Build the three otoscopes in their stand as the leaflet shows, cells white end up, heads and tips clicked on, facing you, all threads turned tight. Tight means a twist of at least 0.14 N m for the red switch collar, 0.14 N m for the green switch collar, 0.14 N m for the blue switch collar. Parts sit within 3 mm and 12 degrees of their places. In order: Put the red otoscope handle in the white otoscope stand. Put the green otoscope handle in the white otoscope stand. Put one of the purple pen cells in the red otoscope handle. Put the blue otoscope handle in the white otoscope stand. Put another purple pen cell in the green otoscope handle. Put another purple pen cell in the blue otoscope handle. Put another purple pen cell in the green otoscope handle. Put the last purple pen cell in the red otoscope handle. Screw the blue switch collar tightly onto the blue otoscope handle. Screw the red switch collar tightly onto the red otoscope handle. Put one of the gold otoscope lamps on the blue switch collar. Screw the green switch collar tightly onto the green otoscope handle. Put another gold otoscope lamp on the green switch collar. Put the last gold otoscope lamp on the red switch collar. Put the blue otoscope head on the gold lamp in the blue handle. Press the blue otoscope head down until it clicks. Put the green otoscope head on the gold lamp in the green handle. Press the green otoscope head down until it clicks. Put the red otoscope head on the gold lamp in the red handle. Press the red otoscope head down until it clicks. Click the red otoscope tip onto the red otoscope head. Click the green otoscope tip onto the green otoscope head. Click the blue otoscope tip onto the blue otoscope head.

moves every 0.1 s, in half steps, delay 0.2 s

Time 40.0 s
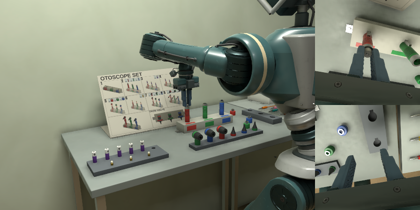C514 R622574585500600500590500544045e695532572 L527582567501600499590500544013e492510502

hold
hold
hold
L496480495
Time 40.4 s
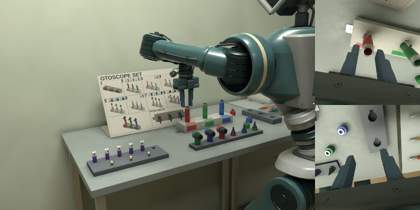C514 R622574585500600500590500544045e695532572 L527582567501600499590500544030e492510502

L489464484
L470470460
L449492435500498500500
L438510419
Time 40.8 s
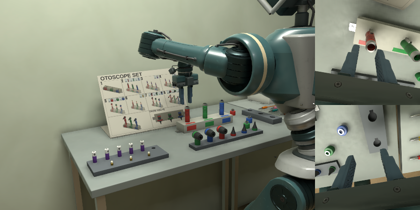C514 R623574585500600500590500544045e695532572 L526577565500600500590500544030e491508500

L438516416500498500500e458502412
L439520417
L438520419499498502500
L437520418
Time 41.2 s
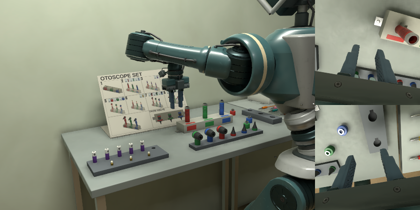C514 R622574585500600500590500544045e695532572 L514579551501600500589500545030e482509484

L438518416
L438520416500498500500
L438520419
L437520418
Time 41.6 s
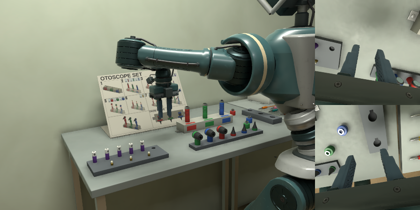C514 R622574585500600500590500544045e695532572 L499583531500600500589500546030e476513463

L439520417500498500500
L441520419
L443522425
L456524442499498502500
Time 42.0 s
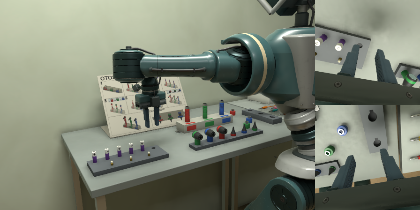C514 R622574585500600500590500544045e695532572 L488587516500600500588499547030e476519442

L471524461
L486514482
hold
hold
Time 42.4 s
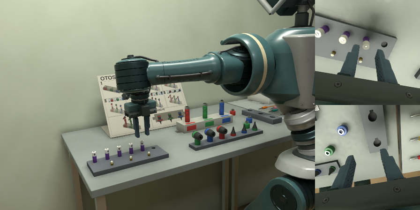C514 R622574585500600500590500544045e695532572 L478592504500600500587500548030e480524429

hold
L499514502
L500528503
L499532502
L499526502
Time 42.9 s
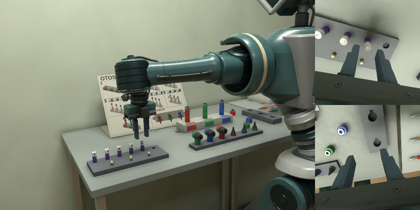C514 R622574585500600500590500544045e695532572 L478594503500600500587500549030e480524429

L500516500
hold
hold
L500500500500500500480
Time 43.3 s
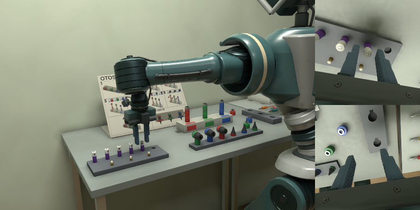C514 R622574585500600500590500544045e695532572 L478599504500600500587500549030e479524430

hold
hold
hold
L500500500500500500495
hold
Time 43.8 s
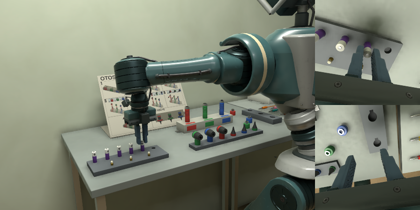C514 R622574585500600500590500544045e695532572 L478599504500600500587500549016e479524430

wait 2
L503476502
L508452509
L531446533
L553454557e485472556
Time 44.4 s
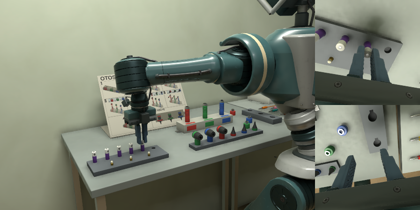C514 R622574585500600500590500544045e695532572 L478597504500600500587500548013e479524430

L568464573e481462578
L571470578
L574476578
L573476577
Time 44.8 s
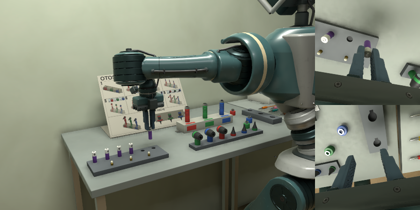C514 R622574585500600500590500544045e695532572 L487587514500600500587500549013e477519440

L573476577
L571476578e514468602
L573476579e520468600
L571476578e527474598
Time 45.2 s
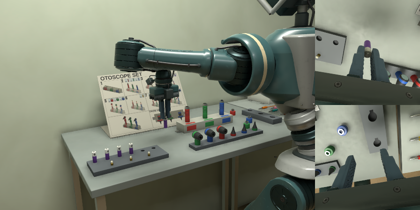C514 R622574585500600500590500544045e695532572 L501583528500600500587501549013e476513461

L573476577e532480594
L573476577e539482591
L574476578e546482589
L573476577
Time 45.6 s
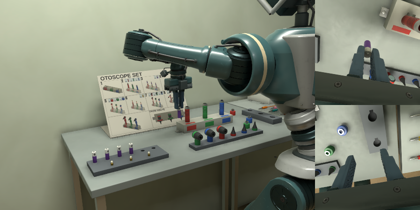C514 R622574585500600500590500544045e695532572 L518577546500600500587501549013e482507482

L573476579
L571476578
L571478575
L566482569
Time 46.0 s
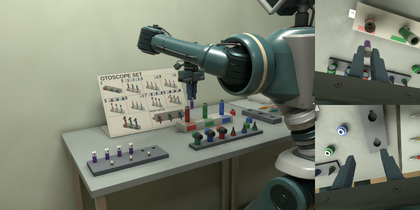C514 R622574585500600500590500544045e695532572 L534572562500600500587500549013e493504500

L551498553
L533510537
L514512518
hold
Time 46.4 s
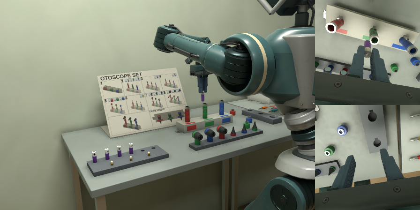C514 R623574585500600500590500544045e695532572 L548569576500600499587501549013e506505514

hold
hold
hold
L500502497
L499504494
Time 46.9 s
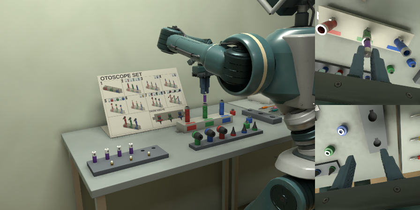C514 R622574585500600500590500544045e695532572 L550571579500600500587500549013e508506516

L500508497502500501500
L498512499
L500514500
L500514500e502500501
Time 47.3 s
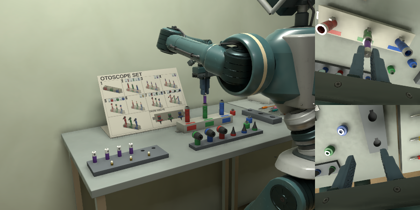C514 R622574585500600500590500544045e695532572 L550572578499600501587500549013e507506516

L500510500
hold
hold
hold
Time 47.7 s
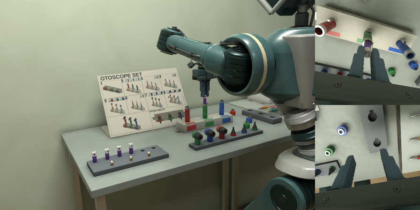C514 R622574585500600500590500544045e695532572 L550574578499600501587500549013e507506516

L500514500
L500530500
L500538500
L500534500
L500522500
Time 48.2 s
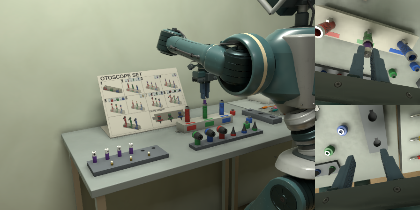C514 R622574585500600500590500544045e695532572 L550577578499600501587500549013e507508516

L500508500500500500517
hold
L500500500
hold
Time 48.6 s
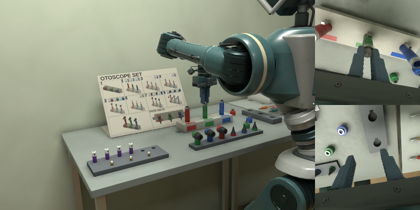C514 R622574585500600500590500544045e695532572 L550582578499600501587500548017e507510517

hold
hold
hold
hold
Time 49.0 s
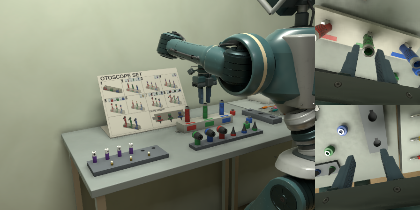C514 R622574585500600500590500544045e695532572 L550582578499600501587500549030e507510517

hold
hold
hold
L493478492
L483460482
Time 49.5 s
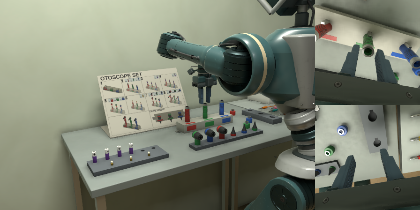C514 R622574585500600500590500544045e695532572 L550582578499600501587500549030e507510517

L457466458500498500500
L433490435500496500500
L420506423500494500500e429490422
L420512420498496499500e432496414
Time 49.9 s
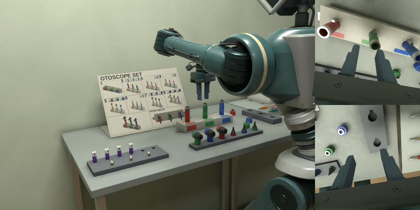C514 R623574585500600500590500544045e695532572 L545577574499600501587500549030e503507512

L421514419498496499500e438500412
L420516420498496499500
L418516419500496500500
L420516420499496502500
